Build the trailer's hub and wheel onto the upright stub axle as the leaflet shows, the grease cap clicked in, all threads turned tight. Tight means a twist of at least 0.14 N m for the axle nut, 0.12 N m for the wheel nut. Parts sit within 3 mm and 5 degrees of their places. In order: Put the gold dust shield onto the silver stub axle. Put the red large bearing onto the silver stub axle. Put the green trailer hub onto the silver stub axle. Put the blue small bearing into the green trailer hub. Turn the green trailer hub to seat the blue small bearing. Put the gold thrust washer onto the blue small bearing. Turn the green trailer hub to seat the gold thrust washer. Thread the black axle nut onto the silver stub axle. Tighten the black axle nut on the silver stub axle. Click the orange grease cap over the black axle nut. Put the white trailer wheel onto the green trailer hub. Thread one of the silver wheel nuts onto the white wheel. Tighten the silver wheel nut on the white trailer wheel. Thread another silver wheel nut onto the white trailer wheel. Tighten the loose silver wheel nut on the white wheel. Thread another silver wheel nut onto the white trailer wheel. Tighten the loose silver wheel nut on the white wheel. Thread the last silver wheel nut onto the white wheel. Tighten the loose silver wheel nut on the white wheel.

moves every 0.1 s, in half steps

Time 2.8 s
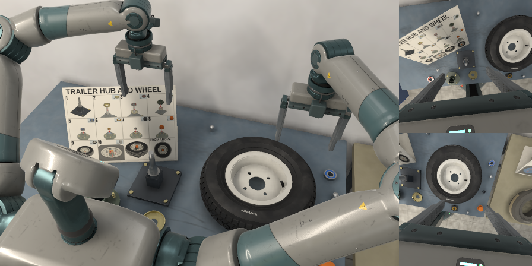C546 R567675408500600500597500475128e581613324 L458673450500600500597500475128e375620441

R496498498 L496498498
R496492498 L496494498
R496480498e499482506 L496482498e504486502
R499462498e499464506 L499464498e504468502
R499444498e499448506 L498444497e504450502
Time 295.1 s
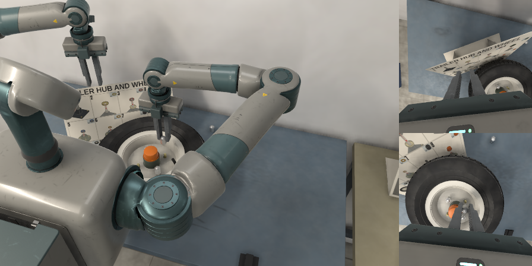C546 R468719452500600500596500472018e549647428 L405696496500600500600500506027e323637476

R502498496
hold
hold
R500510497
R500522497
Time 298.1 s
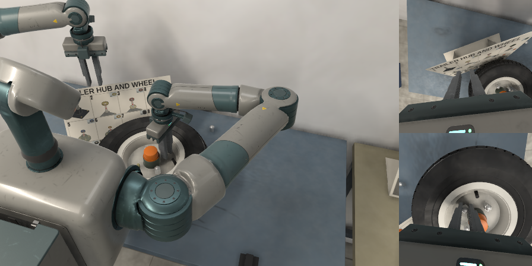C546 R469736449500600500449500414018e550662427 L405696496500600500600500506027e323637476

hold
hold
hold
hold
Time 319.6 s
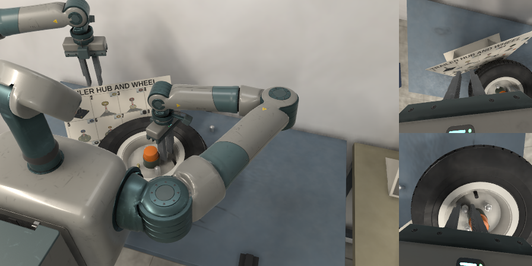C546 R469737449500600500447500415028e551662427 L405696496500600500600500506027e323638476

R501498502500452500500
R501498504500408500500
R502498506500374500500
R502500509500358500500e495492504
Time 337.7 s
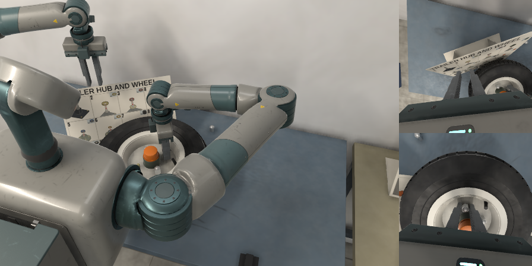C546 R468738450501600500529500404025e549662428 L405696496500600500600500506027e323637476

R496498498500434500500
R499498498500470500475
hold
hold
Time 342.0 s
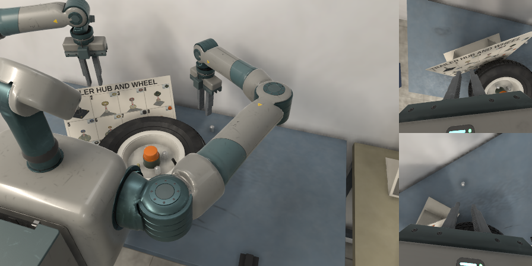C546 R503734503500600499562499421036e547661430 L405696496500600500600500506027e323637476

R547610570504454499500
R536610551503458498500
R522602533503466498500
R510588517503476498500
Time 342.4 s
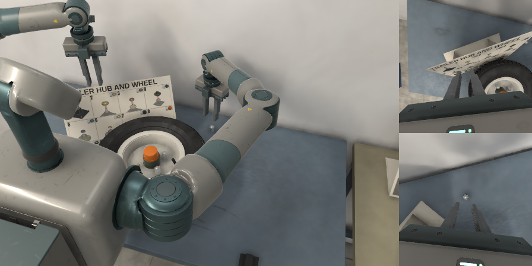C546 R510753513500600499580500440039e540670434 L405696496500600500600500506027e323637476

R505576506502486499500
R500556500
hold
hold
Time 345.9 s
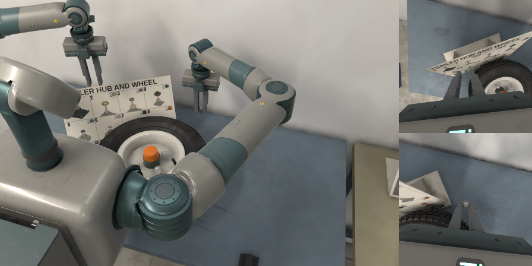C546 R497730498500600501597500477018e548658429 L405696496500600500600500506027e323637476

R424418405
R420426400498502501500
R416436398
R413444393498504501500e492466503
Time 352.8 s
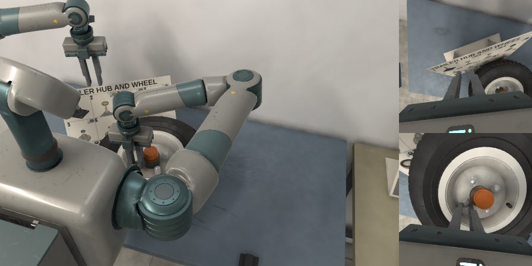C546 R445736436500600500597500477018e528659442 L405696496500600500600500506027e323637476

R491500502500642500500e497516502
R492500503500646500500e494514502
R494500505500648500500e498514501
R496500508500648500500
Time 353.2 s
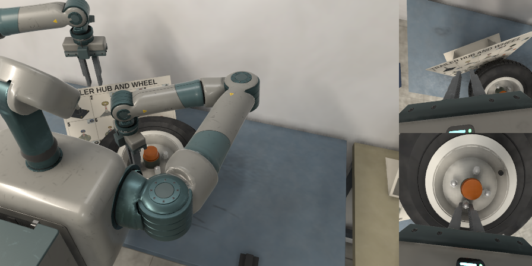C546 R443737437501600500551500414018e527661443 L405696496500600500600500506027e323637476

R498500507500648500500
R500500507500650500500
R502500506501642502500
R502498503501602502500
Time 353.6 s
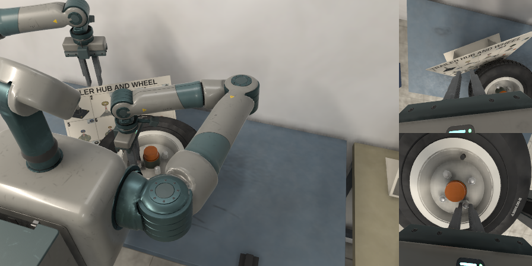C546 R443737439501600500470500405018e527664442 L405696496500600500600500506027e323638476

R501498502501556502500
R502498499500522500500
hold
hold
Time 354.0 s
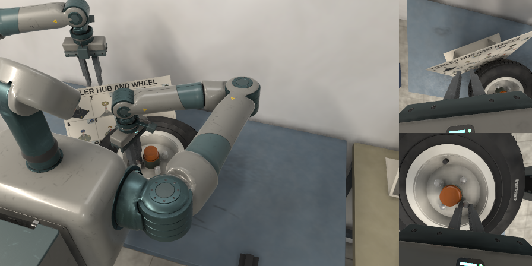C546 R444737439500600499448500415018e527665442 L405696496500600500600500506027e323638476

hold
R500498497500500500510
R500498497500500500507
hold
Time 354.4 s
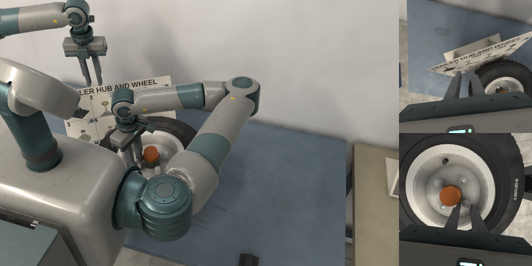C546 R443737439501600499447500415025e527665442 L405696496500600500600500506027e323638476

hold
R499500496501474502500
R500500493501430502500e500488500
R500500490500388500500
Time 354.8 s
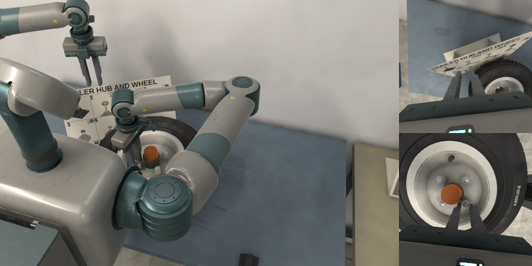C546 R443737439500600500459500409025e527665442 L405696496500600500600500506027e323638476

R500498487500364500500
R500496487500356500500
R503498488500352500500
R506498488500352500500e506486498
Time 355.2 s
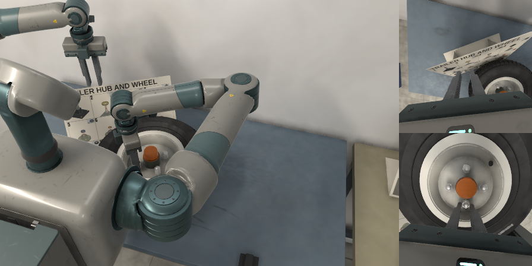C546 R443737437501600500535500406025e527662443 L405696496500600500600500506027e323638476

R509500488500352500500e508482497
R510498490500352500500e509482496
R510498493500352500500e512484496
R509498496500376500500e509486496
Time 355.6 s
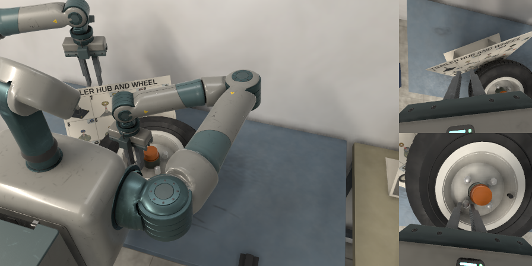C546 R445737436500600501596500472025e528659442 L405697496500600500600500506027e323637476

R508498497500420500500
R503498498500462500475
hold
hold
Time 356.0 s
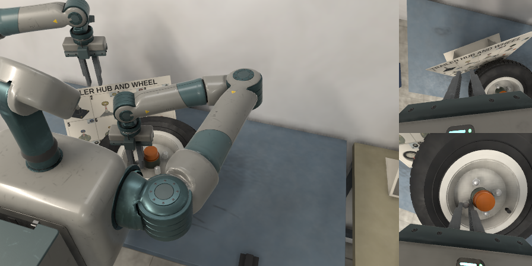C546 R445737436500600500600500497018e528658442 L405696496500600500600500506027e323637476

hold
R498498497500526500500
R496500498500570500500
R493500500500612500500
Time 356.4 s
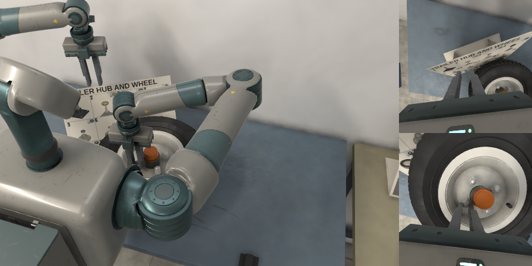C546 R445737436500600500597500477018e528659442 L405696496500600500600500506027e323637476

R491500502500636500500
R492500503500644500500e494516502
R494500505500648500500
R495500506500648500500
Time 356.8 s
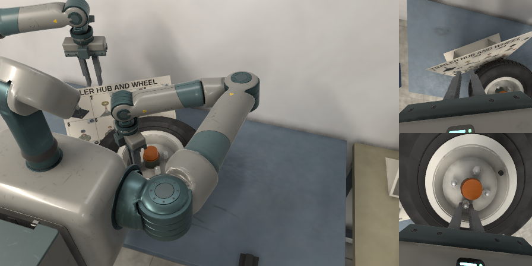C546 R443737437501600500550500414018e527661443 L405696496500600500600500506027e323637476

R498500507500648500500
R499500508500648500500
R502500509500650500500e505514496
R502500506500624500500
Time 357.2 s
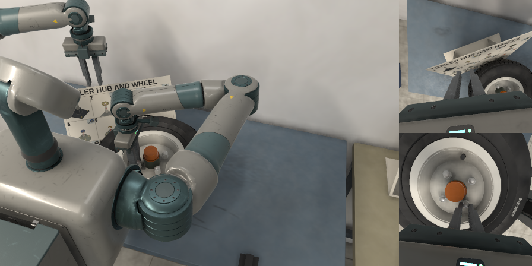C546 R443737439501600499470500405018e527664443 L405696496500600500600500506027e323637476

R502498503501580502500
R502498499501536502510
R500498497500512500507
hold
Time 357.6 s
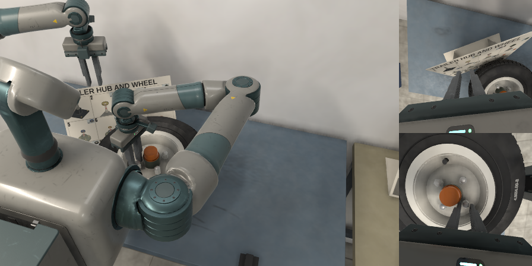C546 R443737439500600500448500415025e528665442 L405696496500600500600500506027e323637476

hold
R500500497500474500500
R500500493501430502500
R500500490501388502500
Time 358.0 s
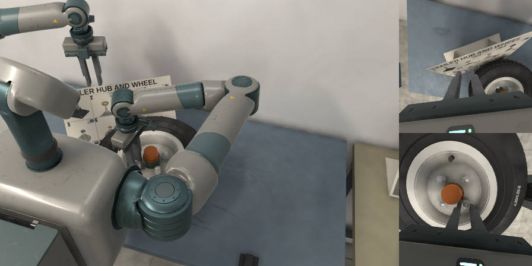C546 R443737439500600499466500406025e527665442 L405696496500600500600500506027e323637476

R500498487501364502500
R502498489500356500500e498484501
R503498488500352500500e503478500
R506498488500352500500
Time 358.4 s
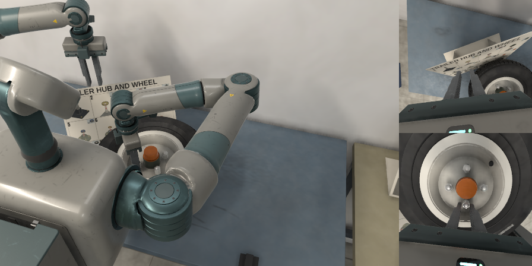C546 R443737437500600500544500410025e527662443 L405696496500600500600500506027e323637476

R509498488500352500500
R510498490500352500500
R510498493500352500500
R508498494500376500500
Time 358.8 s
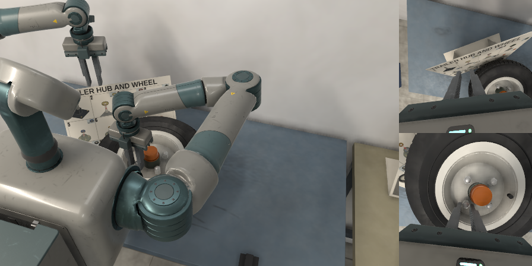C546 R444737436500600500593500463025e528660442 L405696496500600500600500506027e323638476

R506498495500420500500
hold
hold
hold
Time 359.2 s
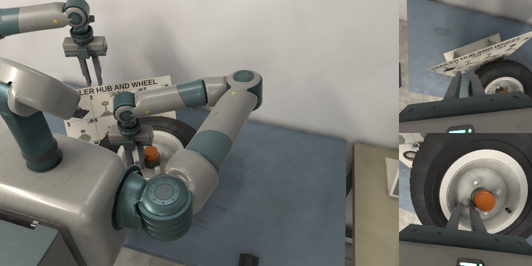C546 R445737436500600500600500497025e529659442 L405696496500600500600500506027e323638476

hold
R500500497500500500475
hold
hold
hold
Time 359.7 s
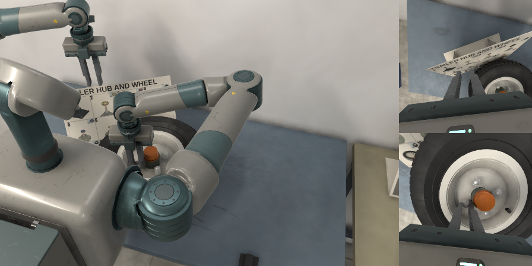C546 R445737436500600500600500497018e529659442 L405696496500600500600500506027e323638476

R499498498500508500500e500496500
R497498500500546500500
R494500499500592500500
R491500502500626500500
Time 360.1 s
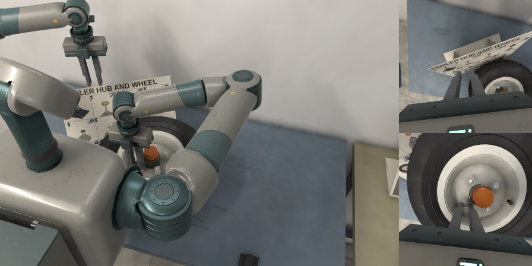C546 R445737436500600500595500468018e528659442 L405696496500600500600500506027e323637476

R492500503500642500500e494514502
R494500505500646500500
R495500506500648500500
R498500507500650500500
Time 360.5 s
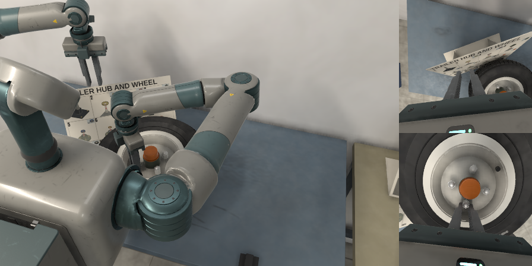C546 R443737437500600500541500409018e527662443 L405696496500600500600500506027e323637476

R499500508500650500500
R502500509500648500500e505516496
R503500508500640500500
R504500505500602500500
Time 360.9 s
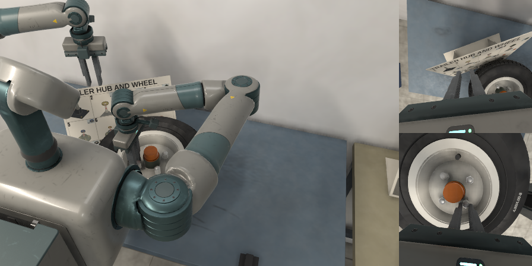C546 R443737439500600500462500408018e527664442 L405696496500600500600500506027e323637476

R503500500500558500510
R503498498500522500507
R502498496500498500500
R500498493500454500500
